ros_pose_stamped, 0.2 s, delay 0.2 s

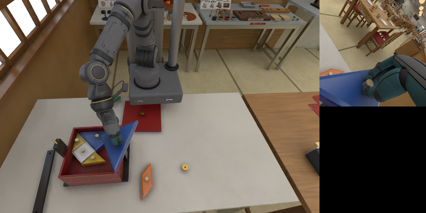R 484 -115 281, 2 1 -100, 97 25 2, 7, tips 12 29 104, 20 50 105, 5 48 105. Base. Camera 747 -20 754, -63 9 -77, 10 99 4
pose: {position: {x: 0.4843, y: -0.1155, z: 0.2814}, orientation: {x: 0.614, y: 0.789, z: 0.009, w: 0.007}}
gripper: {position: 0.0068}
thumb: {thumb_x: 0.0123, thumb_y: 0.0294, thumb_z: 0.1040}
index: {index_x: 0.0197, index_y: 0.0497, index_z: 0.1048}
middle: {middle_x: 0.0053, middle_y: 0.0479, middle_z: 0.1052}
base: {forward: 0.0000, left: 0.0000, turn_left: 0.000}

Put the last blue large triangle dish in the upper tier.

pose: {position: {x: 0.4398, y: -0.1853, z: 0.2301}, orientation: {x: 0.523, y: 0.852, z: 0.013, w: 0.009}}
gripper: {position: 0.0000}
thumb: {thumb_x: 0.0128, thumb_y: 0.0382, thumb_z: 0.1011}
index: {index_x: 0.0189, index_y: 0.0453, index_z: 0.1035}
middle: {middle_x: 0.0047, middle_y: 0.0429, middle_z: 0.1034}
base: {forward: 0.0002, left: 0.0001, turn_left: 0.000}
